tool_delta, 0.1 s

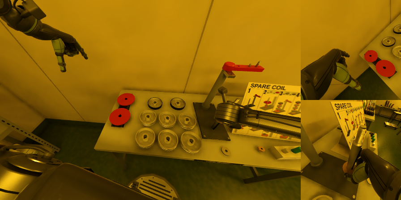R 379 451 304, 3 90 44, 100 -1 -7, 24, tips 17 20 124, 17 73 125, 6 45 62, -10 43 56, -22 41 51. L -310 186 403, 0 100 0, -30 0 -96, 71, tips 15 12 123, 15 -105 124, 6 -43 74, -10 -40 66, -21 -39 60. Base. Head 17 45. Camera 566, 0 71 70, 100 0 0

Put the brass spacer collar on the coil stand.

R480499540500500500485t504528492i502473492m500500500r500500500l500500500 L500500500500500500501t500500500i500500501m500500500r500500500l499500500 B500500500
